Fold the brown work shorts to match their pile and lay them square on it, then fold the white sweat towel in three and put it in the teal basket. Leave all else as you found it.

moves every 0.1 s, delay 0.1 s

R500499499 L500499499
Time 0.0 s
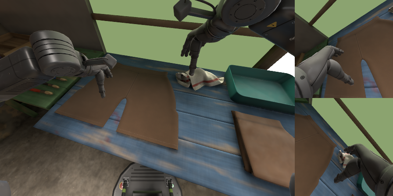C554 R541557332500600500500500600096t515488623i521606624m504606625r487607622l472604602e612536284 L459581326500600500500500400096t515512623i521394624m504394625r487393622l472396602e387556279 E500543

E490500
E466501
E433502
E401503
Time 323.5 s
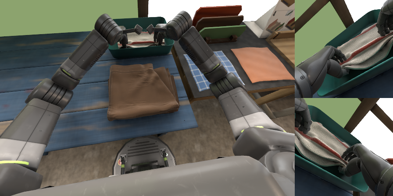C565 R521598383489597520481478596029t515524624i521569625m504569625r487570622l473571609e585585300 L477598377506597522510521403028t515475624i521431626m504431625r487431622l472429609e424582287 E492552

R499491500497500499500 L499492500497500500500
R499490499497500500500t500499500i500501500l500501500 L499490499497500499500t500501500
R500490499498500500500 L499490499
R500489499498500500500 L500489499498500500500
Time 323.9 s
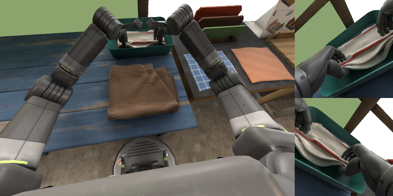C565 R521595383489598515481483597031t515524624i521570625m504569625r487570622l473572609e584582302 L476595377507598518510517402030t515476624i521431626m504430625r487430622l472428609e425579289 E492552

R500488500497500499500 L500488499498500500500
R500488500 L500487499497500500500
R500487499498500500500 L499487499
R499485498498500500500 L499485499498500500500
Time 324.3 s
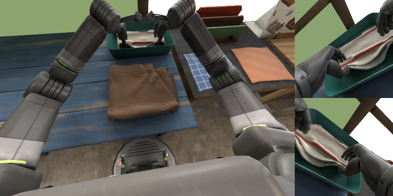C565 R521591383490599512481486597031t515523624i521570625m504569625r487570622l473573609e583580303 L477591377507599515510514401030t515476624i521431626m504430625r487430622l472428609e426577290 E492552

R499483498497500500500 L500484499498500499500
R499482499498500499500 L500483499497500499500e502486506
R500482499498500499500 L500481499
R500482498498500500500 L499482498498500500500
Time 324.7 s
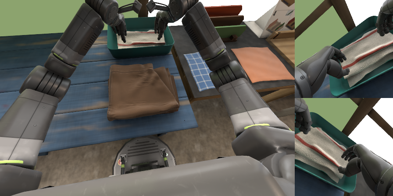C565 R521585383490599509480489597031t515523624i521570625m504569625r487570622l473573609e581576305 L477585376508599511510511401030t515476624i521431626m504430625r487430622l472428609e427572292 E492552

R500487498 L500487498
hold
R500499499
hold
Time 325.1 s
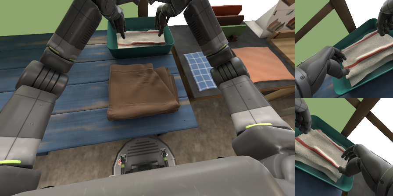C565 R521581383490599507481491598031t515523624i521570625m504569625r487570622l473573609e580573306 L477581376508599510510509401030t515476624i521431626m504430625r487430622l472428609e427569293 E492552

hold
R499500502499500499500t501502500r500499500l500499500 L499501502499500500500t500499500i500501500m500501500r500501500l500501500
R499502505498500499500t501507499i500497500m500498500r500498500l500497500 L498503505498500500500t500498500i500502500m500502500r500502500l500502500
R498504507497500500500t500501500i500499500m500499500 L498504507497500499500t500495499i500504499m500501500
R498505507497500500500t501509498i500495499m500497499r500497500l500497500 L498504507497500499500t500498500i500503500m500502500r500502500l501502500
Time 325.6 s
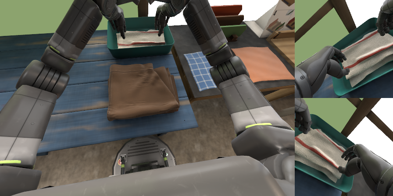C565 R521582384491599506480492598028t515526624i521569625m504569625r487569622l473571609e579573307 L476582377508599508510508401029t515475624i521432626m504431625r487431622l472429609e428568293 E492552

R499504507497500500500t500500501i500498500m500498500 L499504507497500500500t500496499i500503499r500502500
R499504507497500499500t500503500i500498500m500499500r500497500l500497500 L499505506497500500500t501490498i500506499m500503499r500503500l500503500
R498505507497500499500t501514496i499492498m500496499l500498500 L498505507497500500500t500501500i500501500m500501500
R498506507497500499500t500502500i500497500m500496500r500497500l500497500 L498506507497500499500t501494498i500504499m500502499r500504500l500504500
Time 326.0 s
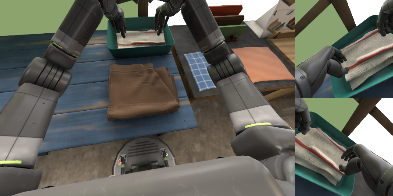C565 R520584387491600501480497598022t515529624i521566625m504567625r487566622l472568609e576571308 L476584380508600504510503401019t515469623i521436625m504433625r487433622l473431609e431567294 E492552

R499506508496500500500t500503499i500499500m500499500 L498506507497500499500t499503502i500500501m500501501r500502500l500502500
R499507508496500500500t500509497i500496499m500497499r500497500l500496500 L499507507496500500500t500500502i500502501m500504501r500504500l500504500
R499508507496500499500t499498502i500498501m500497501 L498508507496500500500t499500502
R499509506496500499500t500501500i500499500m500499500r500497500l500497500 L499509506495500499500t500495499i500503499m500502499r500504500l500504500
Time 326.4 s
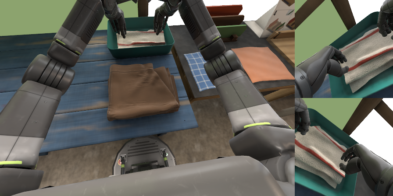C565 R520587390492600496480503598009t516538622i521561624m504563624r487563622l472565609e572569309 L475587383509600499510498401017t515469624i521438626m504436626r487437622l472435609e435565295 E492552

R498508505496500499500t499493503i500503501m500500501r500497500l500498500 L498509505495500499500t501482494i500510497m500505498
R499509504495500499500t500498501i500499500m500498500r500497500l500498500 L499509504495500500500t500498500i500501500m500502500r500502500l500502500
R499511502495500499500t501507498i500495499m500497499l500498500 L499511503496500500500t501495499i500502500m500502500
R499512502495500500500t500501500i500500501m500499500r500498500 L500512502496500499500t500506502i500498501m500500501r500501500l500501500
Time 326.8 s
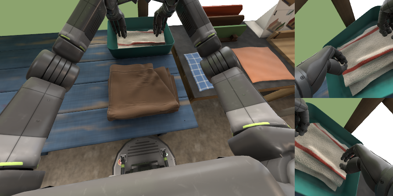C565 R520591393493599489480509598011t515535624i521561625m504561625r487559622l472561609e567567310 L475592386510599491509490401000t515458622i521445624m504440624r487441622l472439609e440562296 E492552

R499512502496500500500i500501500 L499512501496500499500t500501500r500501500
R499511501496500499500t501506498i500497499m500498500 L499511500496500499500t500494498i500504499m500502499e511491502
R500510498t500499501i500498500m500499500 L499509497497500500500t500501500i500499500m500501499e505494501
R500507494499500500500t500502500i500499500 L500507495t500496499i500503499m500502499e499499500
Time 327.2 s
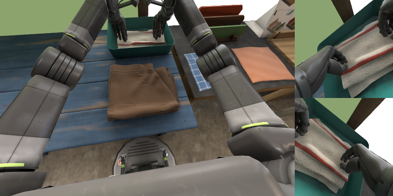C565 R519597394494598482480516597005t515539623i521559625m504560625r487557622l472560609e563565311 L475597387511598485509484402002t515460623i521444625m504441625r487442622l472440609e444560297 E492552

R502505491499500500500t501511496i500494498m500497499 L501505491t501491497i499505498m500503499r500505500l500505500
R502501489t500499500i500501500m500500501r500499500l500498500 L501502489t501487495i499507497m500504499
R501500489t500505498i500497499m500498499r500497500l500496500 L501501488499500500500t501493498i500504499m500502500
R501500490499500500500t499492502i500502501m500500501r500501500l501500500 L500500489t501495498
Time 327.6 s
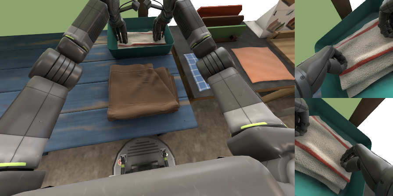C565 R520599391494598481480518596000t516544622i521556624m504557625r487557622l472559609e565568310 L475599384511598484509483402000t515455621i520446624m504444624r487446622l472444609e441562297 E492552

R501500490t500499500i500501500m500499500r500498500l500498500e506501499 L501499490498500499500t501497499i500504499
R501500490499500500500t501506498i500498499m500498499e507501499 L501499491t501499500i500503499r500502500l500501500
R502499491499500500500i500497499m500498499l500498500e505502499 L501499491t501501501i500502500m500499501
R501500491t501508497i500497499 L501500491t500502501i500501500
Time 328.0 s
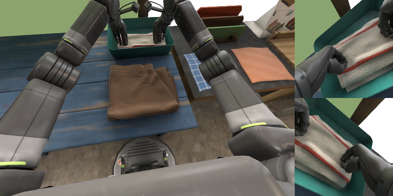C565 R520600387494598480480518596000t516544622i521556624m504556624r487555622l472556609e569570310 L476600381511598482509481402000t515456622i521446625m504445624r487448622l472446609e437565296 E492552

R501499492499500500500t501505498m500499500 L501499492499500500500t500502501l500501500
R501499492r500499500 L501500492t500502501
R501499493499500500500t500503499 L500500492t500502501
R501499493t499491503i500501501m500502501r500504500l500504500 L500500493i500500501
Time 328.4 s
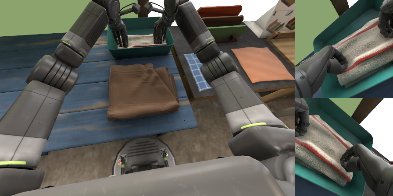C565 R521600385494598479480519596000t516546621i521556624m504555624r487554622l472556609e571572309 L476600378511598481509480402000t515458623i521446625m504445624r487448622l472447609e436566295 E492552

R500499493i500502502m500503502r500505499 L500499493r500501500
R500499493t500492503r500505499 L501499493499500500500l500501500
R500500494499500500500t500494501 L501499493r500502500
R501500494t500495501r500501501 L501499494
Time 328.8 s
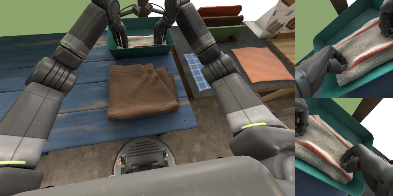C565 R521600383494598479480520596003t515539624i521557626m504557625r487558621l472560609e572573308 L477600376511598481509480402000t515459624i521446626m504445624r487449622l472447609e434567295 E492552

Rr500499501
hold
hold
R500500501 L499500501
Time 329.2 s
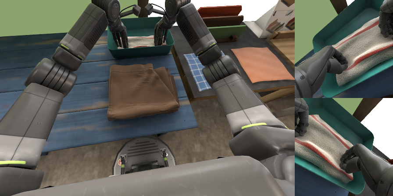C565 R521600381494597478480521596006t515536624i521557626m504557625r487558622l472560609e573573308 L477600375511597481509480403000t515459624i521447626m504445624r487450622l472448609e434568295 E492552

R499500504 L499500504t500502501
R499500507t500498501 L498500507
R498500508m499502501 L498499508t500501500m500499501l501501500
R498500508501500500500 L498499508m500499501
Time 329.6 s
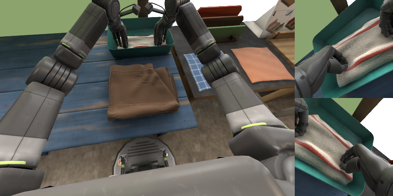C565 R521600384494597477480521596006t515535625i521557626m504556625r487557622l472560609e571572309 L476600377511597480509479403000t515459624i521447625m504446624r487450622l472448609e435567295 E492552

R498500508 L499500507
R499500509t501500500i500502500m500503501 L499500508501500500500
R498500509 L499499508
R498500509501500500500r501501500 L498499509
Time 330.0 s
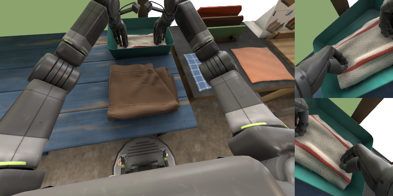C565 R521600387494597478480520596006t515535625i521557625m504556625r487557621l472560609e569570310 L476600381511598481509480403000t515460624i521447625m504446624r487451622l473449609e438565296 E492552

R498500509 L498500509501500500500
R499500509m500504502 L498500508
R498499509501501500500t500501500 L498500507
R498500508502501500500r499501501 L498499506501500500500
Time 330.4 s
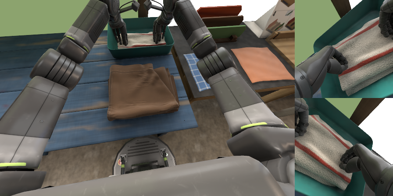C565 R520600391494597479480520596006t515536625i521557625m504557625r488557621l472560609e565568311 L475600384511598481509480402000t515460624i521447625m504446624r487451622l473449609e442562297 E492552

R499500506 L499500506
R499499505 L499500505
R499499504r500501500 L499499503501500500500
R499500503501500500500 L499499502i500499500e502494501
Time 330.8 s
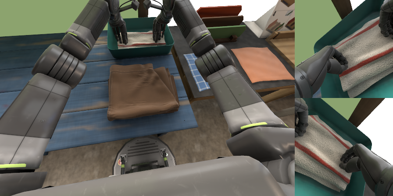C565 R520600394494598480481519596006t515536625i521557625m504557625r487557622l472560609e563566311 L475600387511598482509481402000t515460624i521447625m504446624r487451622l473449609e445559298 E492552

R499500502 L499499502e502494500
R499498502i500501501 L499498501501499500500e502493501
R499497501 L500497500e503494501
R499495500 L499495500e503493501
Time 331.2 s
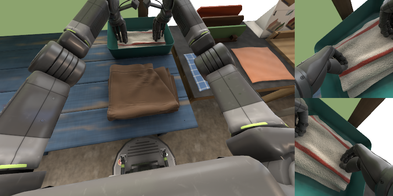C565 R519599395494598481481518597006t515537625i521558626m504558626r488558622l472560609e561564311 L475599388511598483510482402000t515460624i521447625m504446624r487451622l473449609e445556298 E492552

R500495499 L499495499e503494501
R500493500r500499500 L500493498e503494501
R500493499i500499499m500501500 L499493498t500503501i500496500m500497501r500492500l500494500e503494501
L500495498e503495501
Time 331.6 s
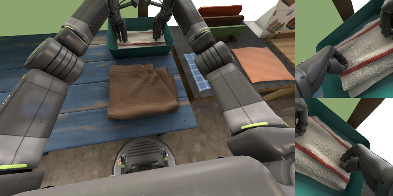C565 R519598395494598481481518597007t515536625i521558626m504559626r488558622l472560609e561563311 L475598388511598483510482402000t515460624i521446625m504445625r487450622l473448609e445555298 E492552

R499498498m500498499 Ll500495500
Ll500496500
Rm500498499
R500498498
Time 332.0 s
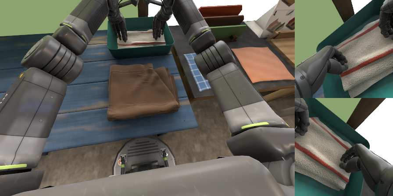C565 R519597395494598481481518597006t515536625i521557625m504558626r488557622l472560609e561563311 L475597388511598483510482402005t515463625i521443625m504443625r487443622l473441609e445553298 E492552

hold
hold
R500499497 L500500496
R500500496 L500500495
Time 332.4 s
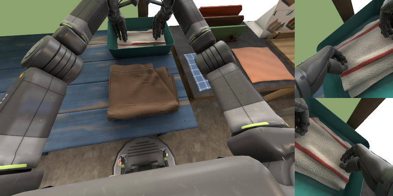C565 R519597395494598481481518597006t515536625i521557625m504557625r488557622l472560609e561563311 L475597388511598483510482402005t515463625i521443625m504443625r487443622l473440609e445553298 E492552

R500500495 L500501494
R500500495 L499501494
R501500495 L500501494
R501500494 L500500494
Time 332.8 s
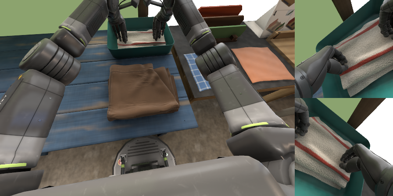C565 R519597393494598481481518597006t515536625i521557625m504557625r488557622l472560609e562564311 L475598387511598483510482402005t515463625i521443625m504443625r487443622l473440609e442555298 E492552

R500500493 L500500493
R500500493 L500500492
R500499493 L501499492
R501498492 L501499491
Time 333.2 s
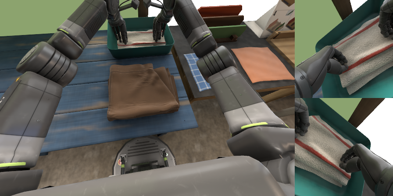C565 R520598391494598481481518597006t515536625i521557625m504557625r488557622l472560609e565567311 L475598385511598484510482402005t515463625i521443625m504442626r487443622l473440609e439557297 E492552

R501499492499500500500 L500499491499500500500
R501499491 L500499491
R500499491 L501499491
R501499491 L501499490499500500500m500501499
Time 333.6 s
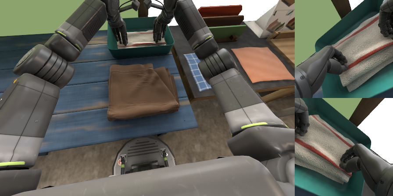C565 R520598388494598480481518596006t515537625i521557625m504557625r488557622l472560609e567568310 L476598382511598483510482402005t515463625i521443625m504442626r487443622l473440609e436558296 E492552

R502499491499500500500 L501499490
R501498491 L501499491
R501499491 L501499491
R501499491499500500500 L501498492499500499500
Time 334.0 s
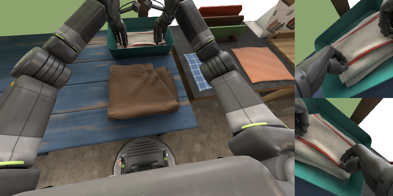C565 R521598385494598479481519596006t515537625i521557625m504557625r488557622l472560609e570571309 L476598378511598482510481402005t515463625i521443625m504443625r487443622l473440609e433560296 E492552

R501499492 L501498492
R501498492 L501499492
R501499492 L501499493
R501499493 L500499494
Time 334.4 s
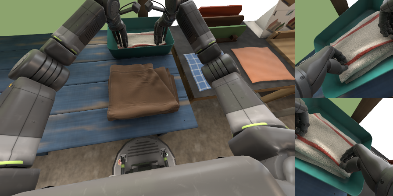C565 R521598382494597479481520596006t515537625i521557625m504557625r488557622l472560609e571572309 L477598376511598481510480402005t515463625i521443625m504443625r487443622l473440609e431561295 E492552

R500499494499500500500 L500499494499500500500
R500498495 L500499494
R500498496
L500499497
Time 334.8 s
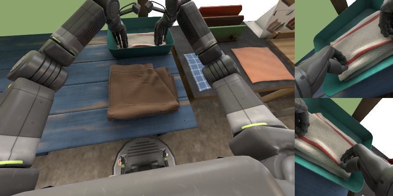C565 R521598381494597478481521596006t515537625i521557625m504557625r488557622l472560609e573573308 L477598374511597480510479403005t515463625i521443625m504443625r487443622l473440609e430562295 E492552

Lm500500501
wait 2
R500497499 L500497499
R500495499501499500500r500501500 L500494500501501500500t500501500m500499500
R500493500502499500500 L500492500
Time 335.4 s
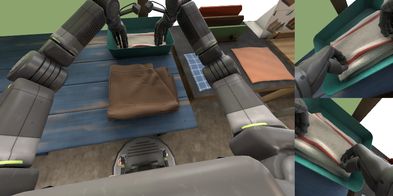C565 R521597380494597478481521596006t515537625i521557625m504557625r488557622l472560609e573573308 L477598374511597480510479403005t515463625i521443625m504443626r487443622l473440609e430561295 E492552

R500492500i500501500 L500491500502500500500r500499500
R499491500502500500500 L500491500502500501500
R499490499t500497499i500502500m500502500r500502500l500502500 L499489500502500501500t500502500i500498500m500498500r500498500l500498500
R500488499503500500500i500502500m500503500l500503500 L500487499503500500500t500503500r500498500l500497500
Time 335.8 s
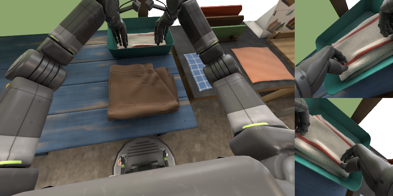C565 R521595381494598480480519596006t515537625i521558625m504557625r488558622l472560609e573572308 L477595374511598482509481402006t515464625i521443625m504442626r487442622l473440609e429561295 E492552

R500486498504500500500 L500485498504500500500t500502500
R500485498505500501500t500495500i500505500m500505500r500505500l500505500 L500484498505500500500t500505500i500495500m500495500r500495500l500495500
R499483498505500501500t500496500i500504500m500503500r500504500l500503500 L499483498505500501500t500502500i500498500m500498500r500498500l500499500
R500483498505500501500t500493500i500507500m500507500r500507500l500507500 L499483498505500501500t500506500i500493500m500494500r500494500l500494500e494492499
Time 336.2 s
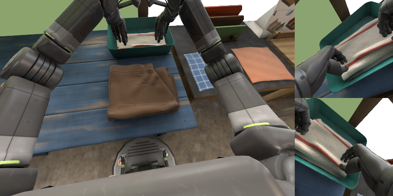C565 R521590381494599485480514597013t515533624i521561625m504561625r488561622l472564609e574572308 L477590374510599487509486401012t515467625i521440625m504439626r487439622l473437609e428559295 E492552

R500482498505500501500t500497500i500503500m500503500r500503500l500503500 L500482498505500501500t501502500i500498500m500499500r500499500l500499500
R500483498505500500500t500493500i500506500m500507500r500506500l500507500 L500482498505500500500t501506500i500494500m500494500r500494500l500494500
R500483497505500500500t500497500i500503500m500503500r500503500l500503500 L500483497505500500500t500501500i500499500m500498500r500498500l500499500
R500484497504500500500t500494500i500506500m500506500r500506500l500506500 L500485497504500500500t500506500i500494500m500493500r500493500l500494500
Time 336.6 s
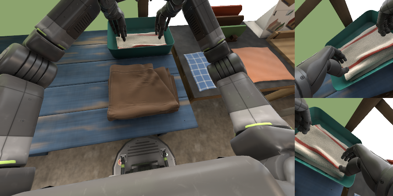C565 R521584381492599492480507598025t515527624i521567625m504567625r488568622l472570609e576570308 L477583374509599494509493401022t515472625i521435625m504435626r487434622l473432609e425556294 E492552

R500484497504500501500t500497500i500503500m500502500r500503500l500502500 L500486497504500501500t500502500i500499500m500499500r500499500l500498500
R499486498503500501500t500495500i500505500m500505500r500505500l500505500 L500486498503500501500t500507500i500494500m500494500r500494500l500494500
R500488498503500501500 L499488498503500500500t500506500i500494500m500495500r500495500l500494500
R500492498 L500492498
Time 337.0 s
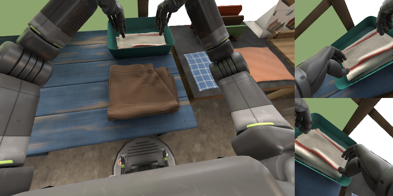C565 R521578380492600497480501598036t515521624i521572625m504572625r488573622l472575609e577569308 L477578374508600499509499400031t515476625i521430625m504430626r487429622l473427609e424555294 E492552

L499496498
hold
hold
L500499499
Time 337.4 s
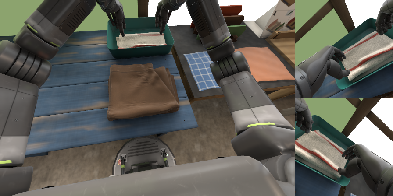C565 R521576380491600499480500598041t515519624i521575625m504575625r488576622l472578609e578569308 L477576374509600501509500400041t515481625i521425625m504425626r487425622l473422609e423554294 E492552

R500496497500500499500t500497500i500502500m500502500r500502500l500502500 L498496497500500501500t500502500i500498500m500498500r501498500l500498500
R502491495501501499500 L495491494
R504486493501501499500t500496500i500504500m500503500r500504500l500503500 L493486492501500501500t500504500i500497500m500496500r500496500l500497500
R505484491501502498500 L492485490501500502500l500497500
R506483490501502498500t500496500i500504500m500504500r500504500l500504500e506491501 L491484489501499502500t500504500i500497500m500496500r500496500l500496500
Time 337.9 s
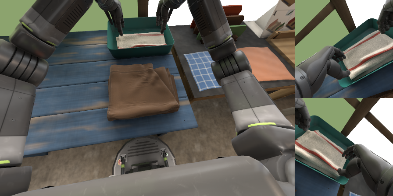C565 R523573379493600499481499598047t515516624i521578625m504578625r487579622l472580609e578567308 L475573372507600502509501400047t515484625i521422625m504422626r488422622l473420609e421553293 E492552

R507483489501502498500 L489483488501499502500i500497500r500497500l500497500
R508483489501502498500t500495500i500504500m500505500r500504500l501504500 L488482487501499502500t500504499i500496500m500496499r500496500l500497500
R508482488502502498500i500504500r500504500l501504500 L488482486501499503500t500504499i500495500m500496499r500496500l500496500
R509482486502502498500t500496500i500504500m500504500r500504500l500504500 L486482485501499503500t500504500m500496500r500496500
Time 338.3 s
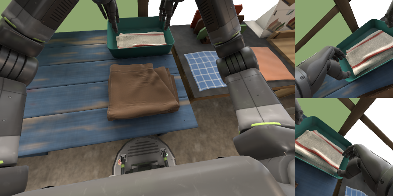C565 R525567375495600501483498599054t515512624i521581625m504582625r487582622l472584609e581565308 L471567368505600503510503401054t515488625i521419625m504419625r487418622l473416609e418550292 E492552

R510482484502502498500t500495500i500505500m500505500r500505500l500504499 L485482483501500503500t500506500i500495500m500495500r500495500l501498500
R512483484502502498500 L483484481501500502500l500497499e484492492
R514485483502503497500t501494500i500506500m500505500r500505500l500504499 L483486480501499502500t501506500i500494500m500494500r500494500l500495498
R515486482t501497500i500503500m500503500r500503500 L482487478501499502500t501504500i500496500m500496500r500496500
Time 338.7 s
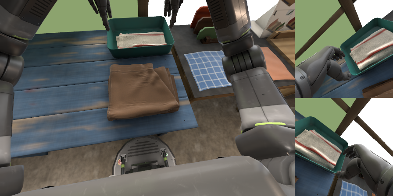C565 R530561370498600504486495599066t514507624i521587625m504587625r487588622l472589609e584563308 L465561362501600505511505401066t514494624i521413625m504413625r487412622l473412609e412548289 E492552

R516488481501501499500t500494500i500505500m500506500r500506500l500505498e515496495 L481488477t500506500i500494500m500494500r500494500l500494498
R516489481t500497500i500503500m500503500r500503500l500502499e521492493 L479489477t500504500i500497500m500497500r500497500l500497499
R517489480t500494500i500506500m500506500r500505500l500505498e525489491 L480490477501500500500t500505500i500495500m500495500r500495500l500496498
R518490481501500500500t500497500i500503500m500503500r500503500l500504498e527487490 L480491477
